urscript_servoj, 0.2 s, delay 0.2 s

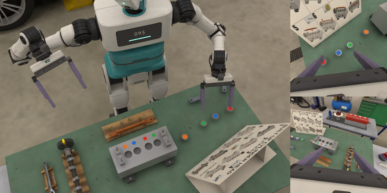R joints -15 73 69 134 -76 93 17, 361 -346 397, 67 29 -68, 37 -93 -4, 128. L joints -10 44 7 134 -138 87 16, 410 318 86, 49 -9 -87, -18 -98 0, 128. Torso joints 392. Base. Camera 1039 -197 1342, -52 12 -84, 26 96 -2
servoj([-0.2705, 1.2704, 1.2016, 2.3401, -1.3279, 1.6218, 0.2908]) # right
rq_move(0) # right
servoj([-0.1746, 0.7607, 0.1139, 2.3418, -2.4162, 1.5107, 0.2739]) # left
rq_move(0) # left
set_torso([0.392])
set_base([0.000, 0.000, 0.0000])

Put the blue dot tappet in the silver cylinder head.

servoj([-0.1656, 0.7481, 0.0734, 2.2955, -2.4455, 1.4694, 0.2558]) # left
rq_move(80) # left
set_base([0.000, 0.000, 0.0001])
